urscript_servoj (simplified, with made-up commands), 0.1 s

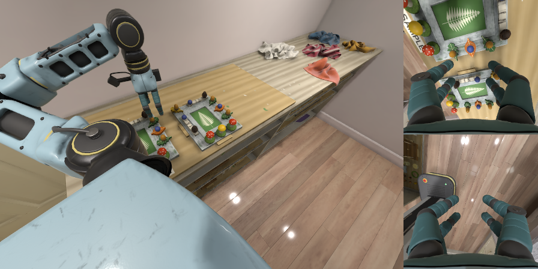R joints 101 105 -89 131 -84 100 -74, 307 -398 970, 0 0 -100, 19 -98 0, 40, tips 18 -28 131, 19 28 131, -19 28 131, -19 -28 131. L joints 88 123 -66 134 107 -104 -101, 234 437 1020, 1 0 -100, 42 91 0, 59, tips 18 38 131, 19 -38 131, -19 -38 131, -19 38 131. Torso joints 651. Base. Head 46 53. Camera 101 53 1343, 42 43 -80, 72 -69 0
right: servoj([1.7640, 1.8330, -1.5537, 2.2945, -1.4733, 1.7523, -1.2875])
right: rq_move(164)
right: set_thumb([0.018, -0.028, 0.131])
right: set_index([0.019, 0.028, 0.131])
right: set_middle([-0.019, 0.028, 0.131])
right: set_ring([-0.019, -0.028, 0.131])
left: servoj([1.5326, 2.1483, -1.1576, 2.3434, 1.8596, -1.8183, -1.7648])
left: rq_move(120)
left: set_thumb([0.018, 0.038, 0.131])
left: set_index([0.019, -0.038, 0.131])
left: set_middle([-0.019, -0.038, 0.131])
left: set_ring([-0.019, 0.038, 0.131])
set_torso([0.651])
set_base([0.000, 0.000, 0.0000])
set_head([0.8037, 0.9289])

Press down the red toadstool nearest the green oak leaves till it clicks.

left: servoj([1.5244, 2.1579, -1.1521, 2.3427, 1.8601, -1.8194, -1.7749])
left: rq_move(119)
set_base([0.000, 0.000, 0.0002])
set_head([0.8021, 0.9289])
